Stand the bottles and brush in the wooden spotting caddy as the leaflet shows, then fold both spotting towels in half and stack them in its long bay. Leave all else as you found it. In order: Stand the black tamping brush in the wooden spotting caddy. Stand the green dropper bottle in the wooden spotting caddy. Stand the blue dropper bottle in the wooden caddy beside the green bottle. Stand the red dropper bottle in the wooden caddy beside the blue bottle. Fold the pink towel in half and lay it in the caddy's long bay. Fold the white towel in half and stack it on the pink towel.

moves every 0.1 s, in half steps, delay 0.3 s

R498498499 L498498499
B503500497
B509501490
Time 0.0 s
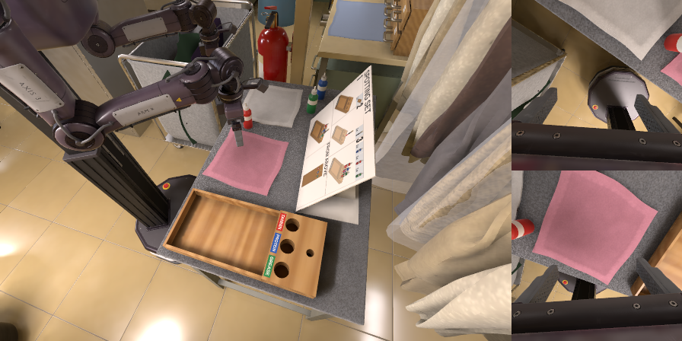C555 R476632381500600500518500402110e394588347 L452637466500600500518500402110e366587446

B518502479
B527503469
B536504460
B542505453
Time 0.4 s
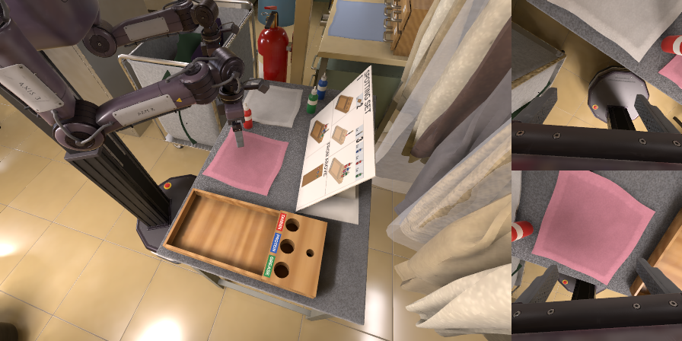C555 R478632379500600500516500401110e395588347 L455637465500600500516500401110e368587447

B547505448
B549504444
B551504442
B551504442
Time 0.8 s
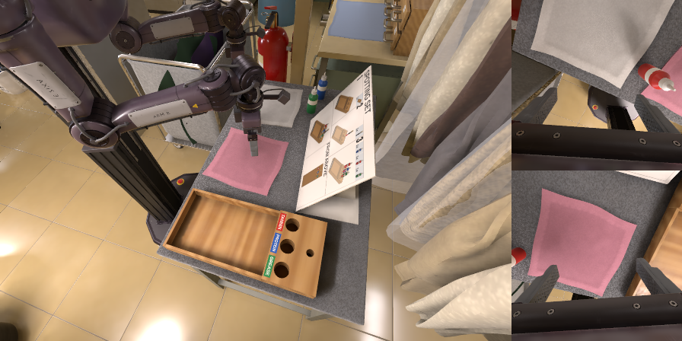C555 R492632370500600500503500400110e403588349 L480637458500600500503500400110e389587450

B549504444
B546504448
B541504454
B535504460
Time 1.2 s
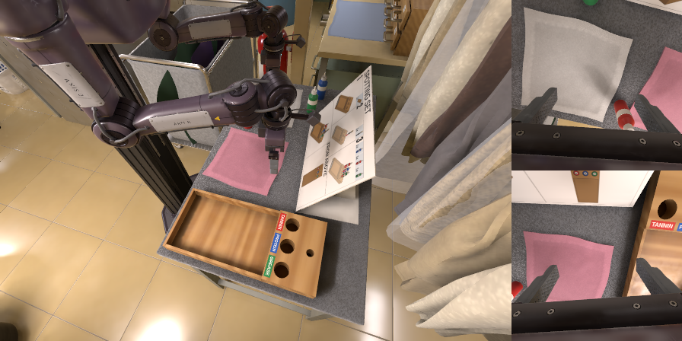C555 R507632353500600500486500401110e416588348 L512637442500600500486500401110e420587451

B527503469
R494498500 B518502479
B509501489
hold
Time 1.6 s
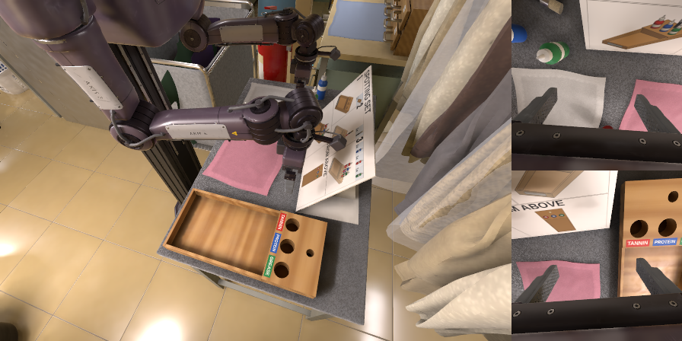C555 R517633339499600500472500404110e426588346 L534637426499600500472500404110e445587447

hold
hold
hold
hold
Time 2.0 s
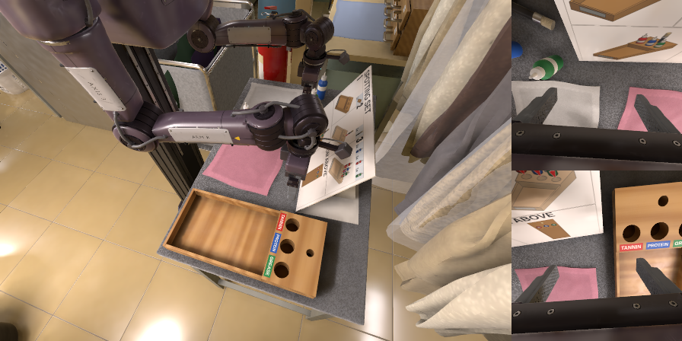C555 R518632335500600500469500405110e429588345 L537637422500600500469500405110e452587445

hold
hold
hold
hold
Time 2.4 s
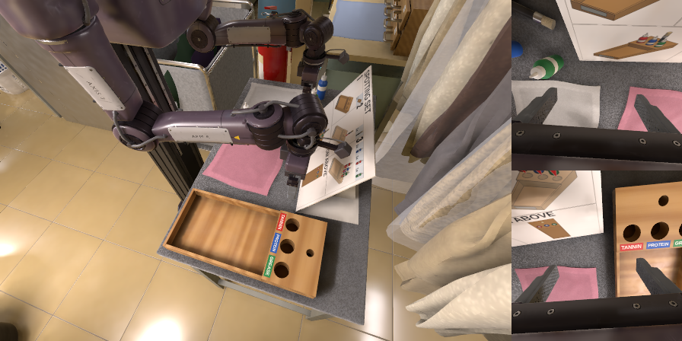C555 R518632335500600500470500405110e429588345 L538637422500600500469500405110e452587445

hold
L513496520500486500460
L529492544501468498460
L538486563501454498460
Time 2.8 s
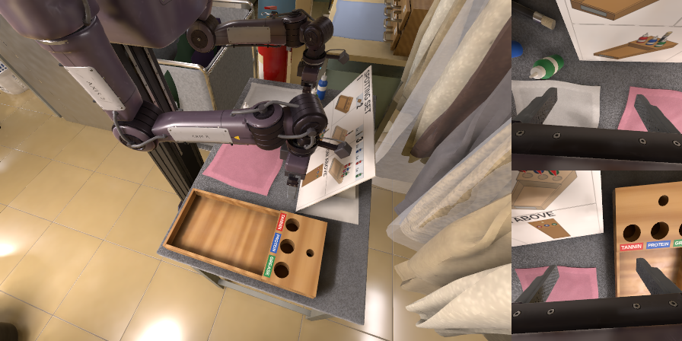C555 R518632335500600500469500405110e429588345 L537637422500600500469500405110e452587445

L543482576501444498500
L545480583501440498460
L551480583501440496464
L560486575503444497500
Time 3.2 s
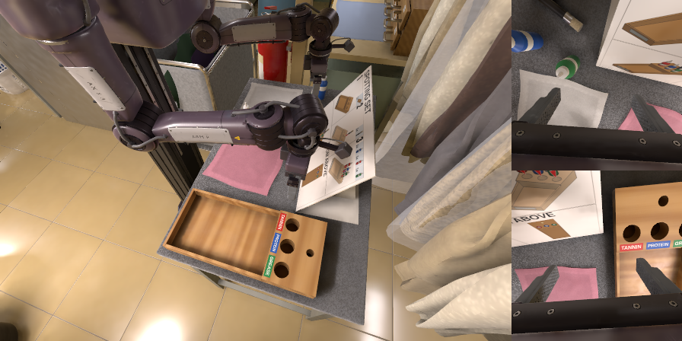C555 R518632335500600500469500405110e429588345 L544635433500600500496500400093e455588445

L568498561503450497500
L569520528501460498500
L563544497501470498500
L548568476501480498500
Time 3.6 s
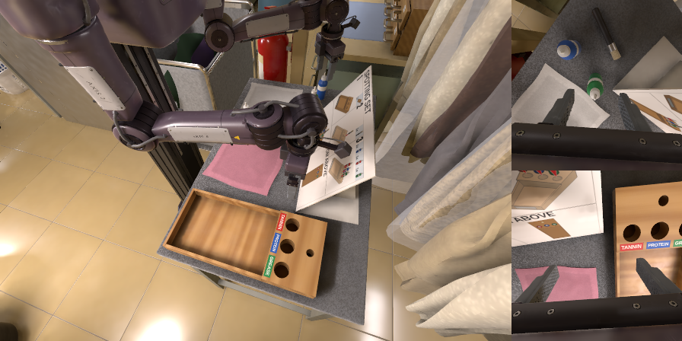C555 R518632335500600500469500405110e429588345 L557632450502600502540501408055e465588446

L531580469501488498500
L515570475
L504552487501500498500
L498526493
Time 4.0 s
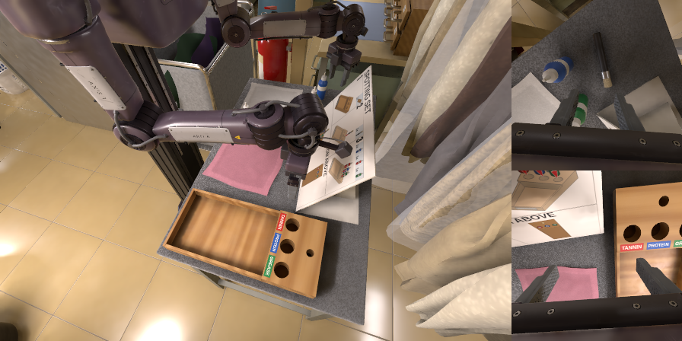C555 R518632336500600500469500405110e429588345 L570644449502600502558501419050e477587450

L497508497
hold
hold
hold
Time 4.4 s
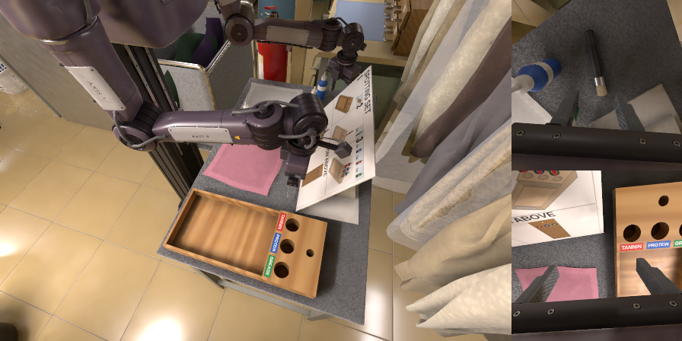C555 R518632336500600500469500405110e429588345 L572653447502600502559500419050e480586451

hold
L496496499
L494496498
hold
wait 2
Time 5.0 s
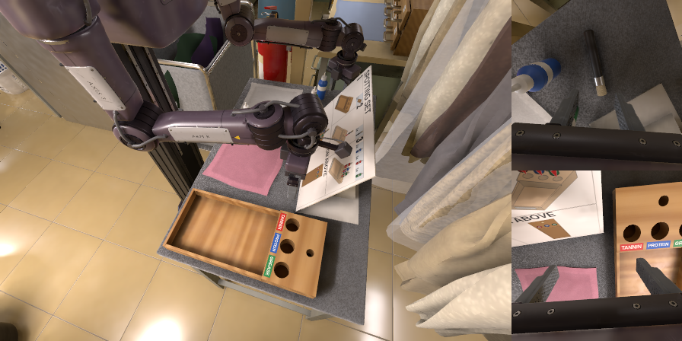C555 R518632335500600500469500405110e429588345 L572653447502600502559500419050e480586451

L503520497
L507544496
L505558497500502500500
L504564499
L500558500
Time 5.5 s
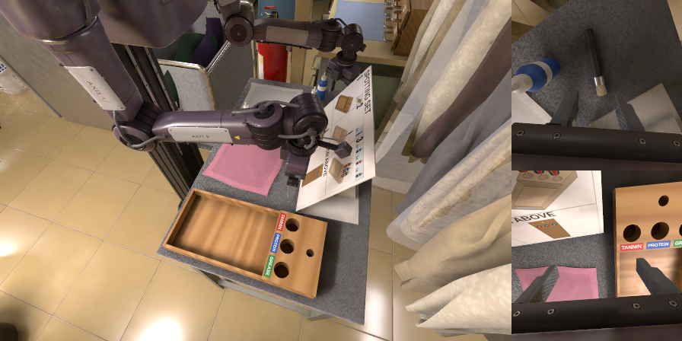C555 R518632335500600500469500405110e429588345 L572655446502600502559500419050e481586450

L498546499501500498460
L498534499501500498460
L498524501501500498460
L498512501
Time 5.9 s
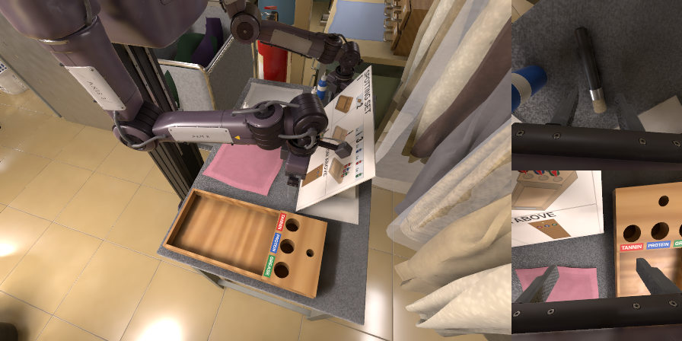C555 R518632335500600500469500405110e429588345 L573669446502600502558501419050e486584451

L498502499
L498502499500500500460
L495502503499500502471
hold
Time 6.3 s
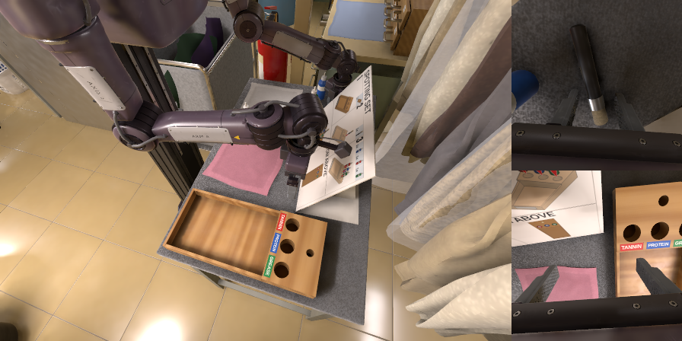C555 R518632335500600500469500405110e429588345 L573674446503600502558500419044e488584451

L496502501500500500500
hold
hold
L498476501
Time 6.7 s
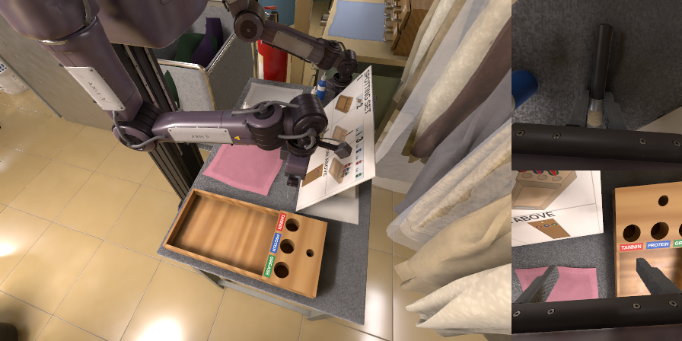C555 R518632335500600500469500405110e429588345 L573674446503600502558500419020e488584450

L495448503500502500500
L492418506501508496500
L486400513504514495500
L480392519506522493500
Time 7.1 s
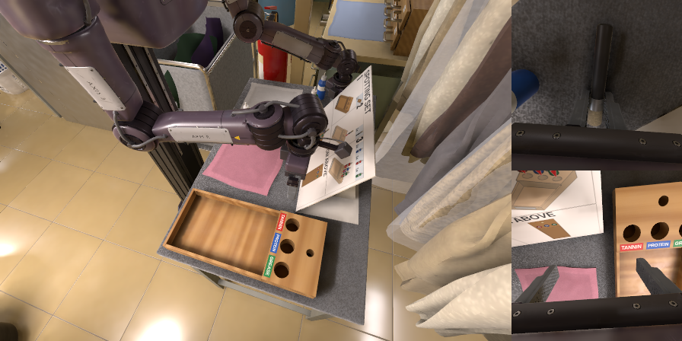C555 R518632335500600500469500405110e429588345 L573673446503600502558500419020e487584451

L471392523507528490500
L461394520510538488500
L453400514515546485500
L445414497519550485500
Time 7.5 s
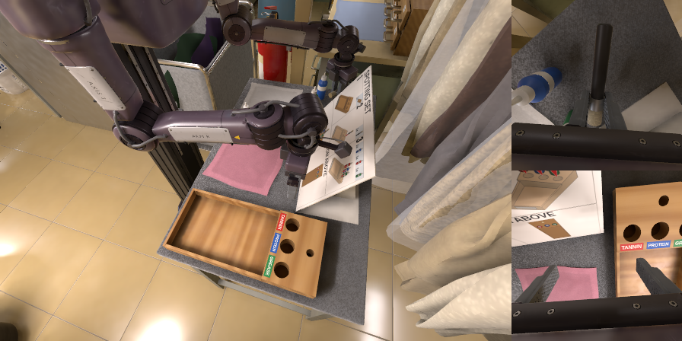C555 R518632336500600500469500405110e429588345 L571652449507600504549500413020e477587453

L439432479521554483500
L441454458525554484500
L445476443527554485500
L452494435527552487500
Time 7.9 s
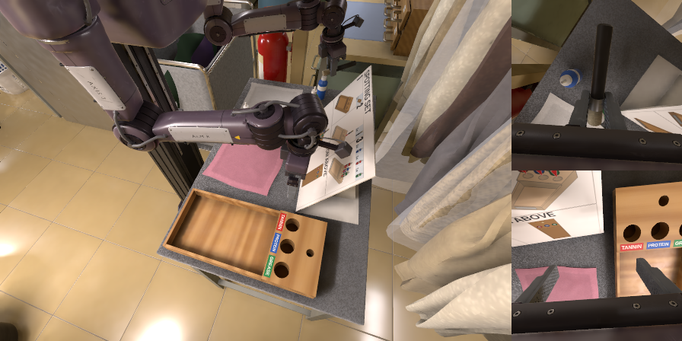C555 R518632336500600500469500405110e429588345 L561631452521597510519506402020e461588458

L459506430526548489500
L465510438523540492500
L472510451519530493500
L477506462514522496500
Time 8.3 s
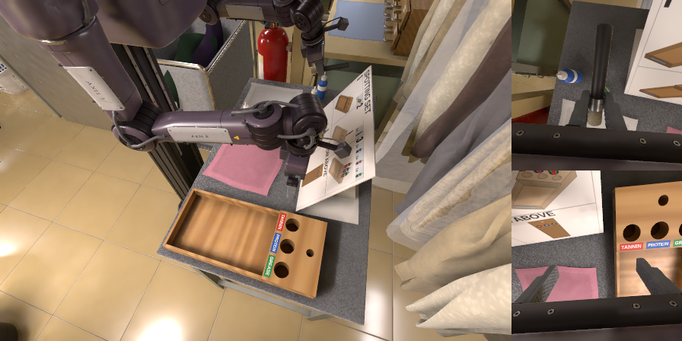C555 R518632335500600500469500405110e429588345 L549625440537591517481526405020e457579484

L484502477511514497500
L489498489
L496498499502502499500
hold
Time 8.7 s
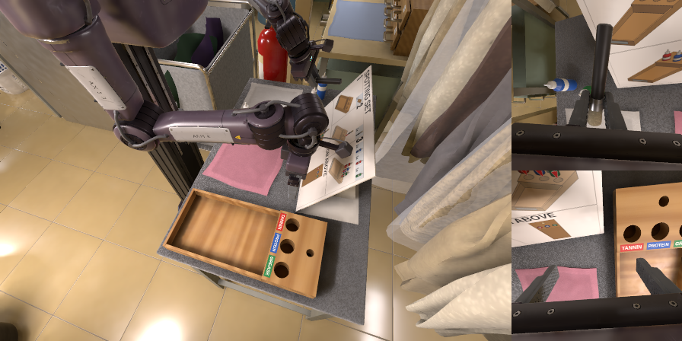C555 R519632335500600500469500405110e429588345 L543627429547586520461541418020e477568498

hold
hold
hold
B500499497
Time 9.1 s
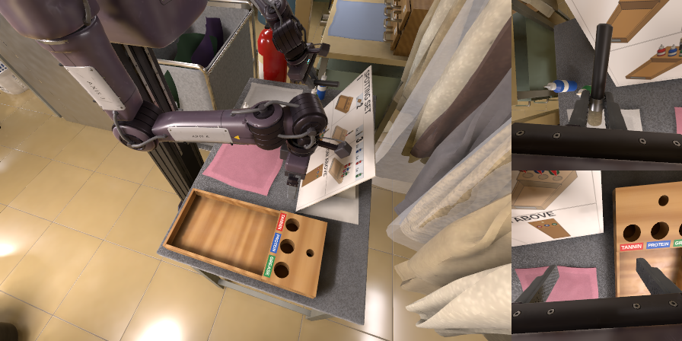C555 R518632336500600500470500405110e429588345 L542627428548585521459543420020e481567498

B498496489
B495491477
B492486465
B490481454
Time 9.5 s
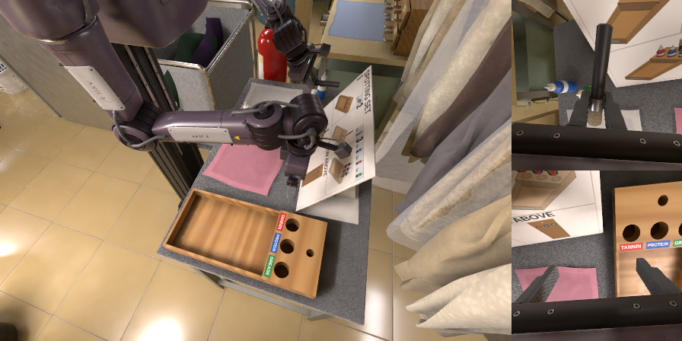C555 R518632335500600500469500405110e429588345 L542627427548585521458543420020e481567498

L493496494 B488478445
B486475437
B485473431
B484472427
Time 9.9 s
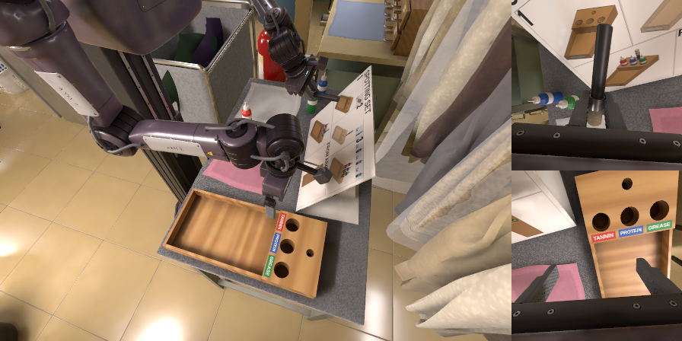C555 R504632319500600500458500409110e418588341 L539627408550585515449543426020e486567488

B483472425
B483472425
B483472427
B484473431
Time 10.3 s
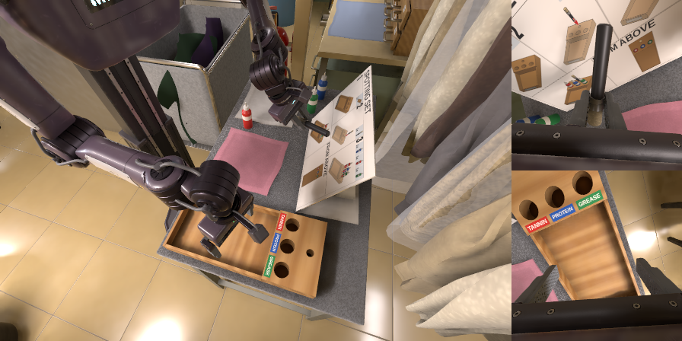C555 R474632296500600500439500421110e396588336 L527627375552585504434543439020e492567465

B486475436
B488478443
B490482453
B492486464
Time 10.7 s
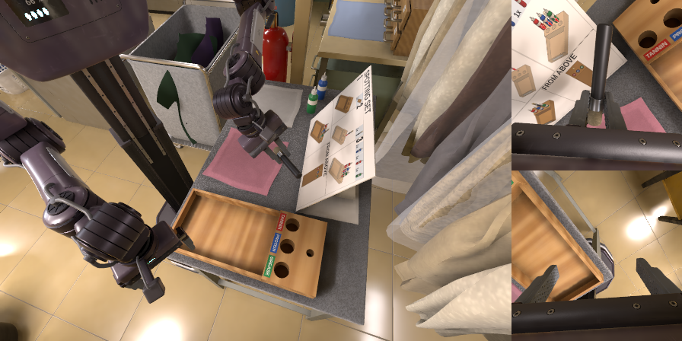C555 R438632280500600500423500436110e371588336 L508627345552585492422544455020e494567440

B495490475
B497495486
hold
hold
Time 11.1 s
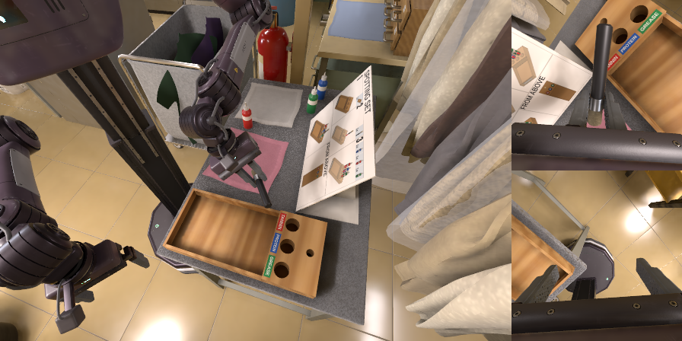C555 R415632274500600500415500447110e355588338 L493627329551585485417544465020e492567424

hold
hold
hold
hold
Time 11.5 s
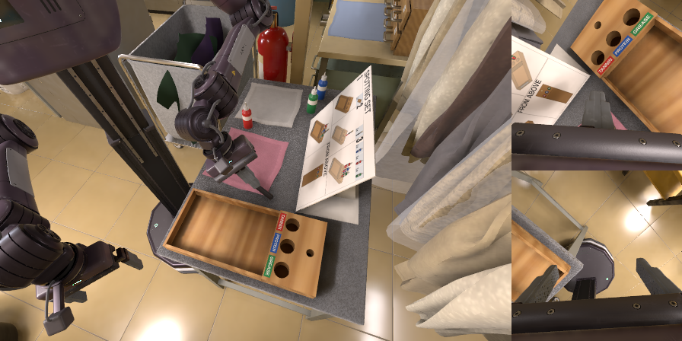C555 R414632274500600500415500448110e353588339 L492627328550585484416543467000e491567421

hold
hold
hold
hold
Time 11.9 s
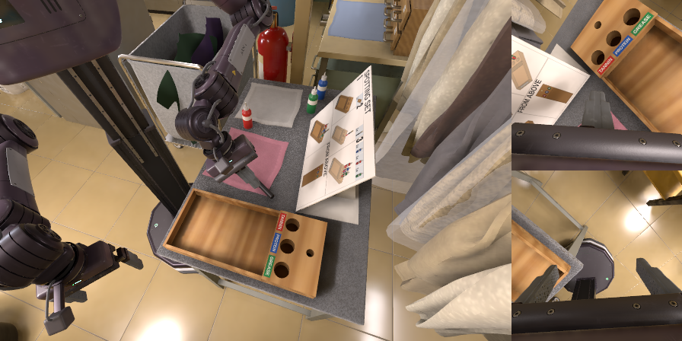C555 R413632274500600500415500448110e353588339 L492627328550585484416543467000e491567421

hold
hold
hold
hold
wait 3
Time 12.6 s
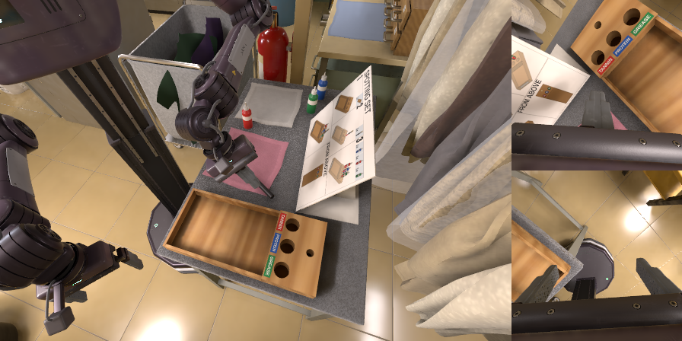C555 R414632274500600500415500448110e353588339 L492627328550585484416543467000e491567421

hold
L495508524496496505540
L490518549493492510540
L488530573487488515540
L486540587483482522540
L482548593482478526540e488440580
L481552590482478528527
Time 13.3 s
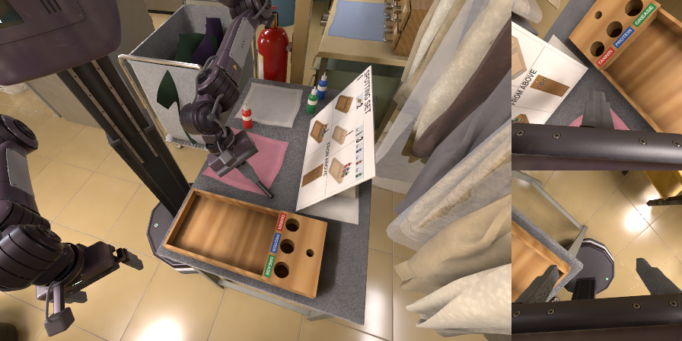C555 R413632273500600500415500448110e353588339 L491630335546587483416537462002e491564427

L487558577482480526500
L488562563487482523500
L494554538491486518500
L498540516495490511500
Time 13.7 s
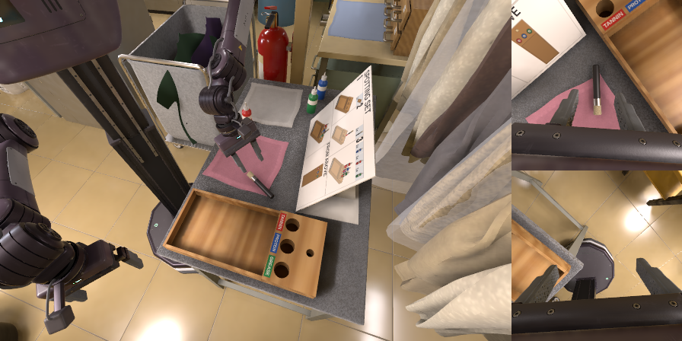C555 R414632274500600500415500448110e353588339 L488641354531592477418514445050e490550444

L499522504498496506500
hold
hold
hold
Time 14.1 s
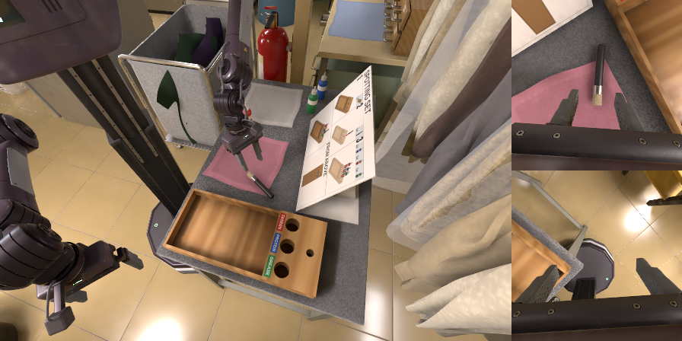C555 R414632274500600500415500448110e353588339 L488652361522594474423501436050e488547448

L498498501500500500481
hold
hold
hold
hold
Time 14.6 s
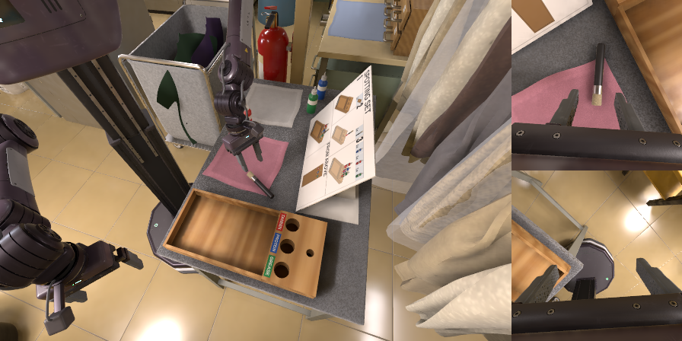C555 R414632274500600500415500448110e353588339 L488652361522594474423500437050e488547448

hold
L501510496
L505530489501498498500
L505548483
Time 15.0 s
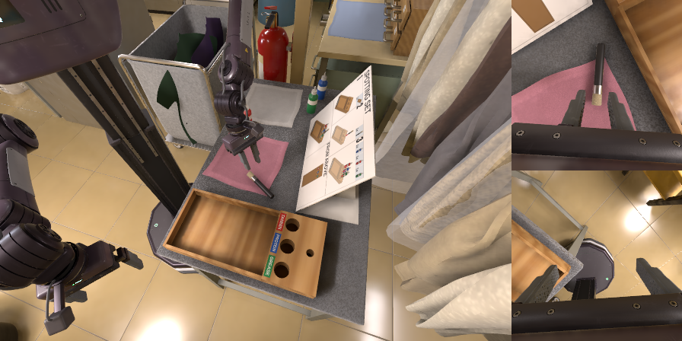C555 R414632274500600500415500448110e353588339 L488652361521594474423500437031e488547448

L508558479500498500500
L511556482
L510548486
L507538490498500499469
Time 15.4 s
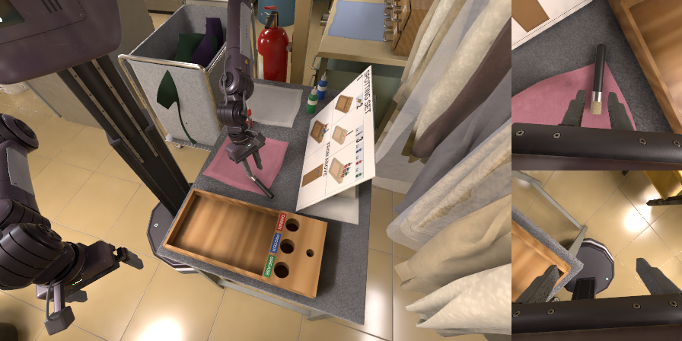C555 R414632274500600500415500448110e353588339 L489660359522594474423501436031e484554446

L504528493
L501518496
hold
hold
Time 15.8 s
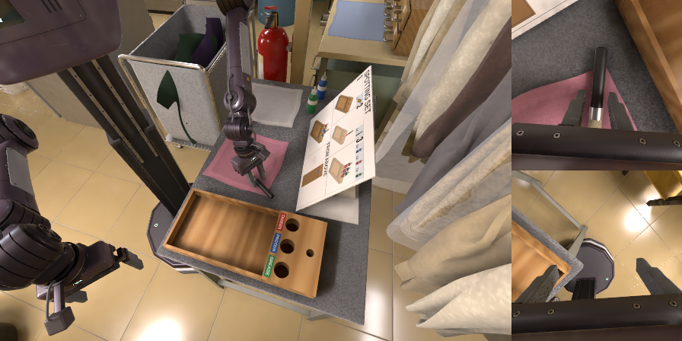C555 R414632274500600500415500448110e353588339 L492671355522594474424500436031e481562441

hold
hold
hold
hold
